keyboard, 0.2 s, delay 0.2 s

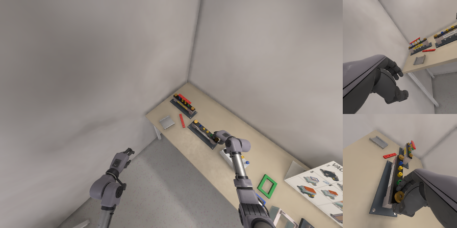R 348 864 236, 2 100 -1, -45 2 89, 33, tips 15 22 125, 23 71 125, 5 70 125, -11 40 66, -27 38 59. L -255 760 99, 9 94 33, -24 34 -91, 38, tips 15 -20 125, 23 -73 125, 5 -73 125, -11 -40 66, -27 -37 59. Base. Head 0 62. Camera 968, 0 88 47, 100 0 0

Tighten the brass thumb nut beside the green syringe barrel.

R> d1 w1 q12 x13 thumb 0 2 0 index -1 -5 1
